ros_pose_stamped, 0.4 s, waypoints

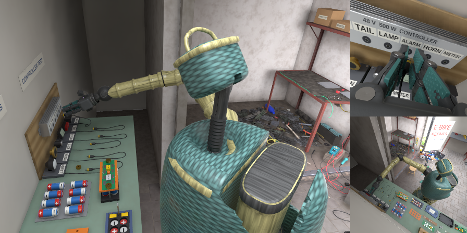R 979 -46 206, 59 70 -40, 76 -65 -1, 13. Base. Camera -211 543 896, 52 -69 -50, -78 -62 4
pose: {position: {x: 0.9794, y: -0.0461, z: 0.2063}, orientation: {x: -0.761, y: -0.348, z: -0.496, w: 0.231}}
gripper: {position: 0.0128}
base: {forward: 0.0000, left: 0.0000, turn_left: 0.000}

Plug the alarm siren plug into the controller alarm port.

pose: {position: {x: 0.9921, y: -0.0308, z: 0.2064}, orientation: {x: -0.763, y: -0.344, z: -0.498, w: 0.227}}
gripper: {position: 0.0010}
base: {forward: 0.0000, left: 0.0000, turn_left: 0.001}
